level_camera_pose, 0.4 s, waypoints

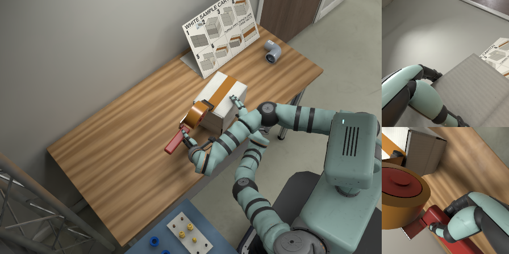R -76 1188 639, -62 -6 78, 13 98 17, 13, tips 22 27 103, 16 55 105, 4 51 104. L 149 1285 827, -43 46 78, 22 89 -40, 81, tips 13 10 103, 18 -89 104, 4 -90 105. Base. Camera 1419, -3 87 49, 100 4 0
R481797410438494578513598517013t500500500i500500500m500500500 L537821457457546578522589460081t500500500i500500500m500500500 B500500500

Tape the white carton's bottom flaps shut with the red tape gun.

R481797410438494578513598518000t484522490i501484494m501490495 L537823457457548577523588459072t500500501i499514504m500514501
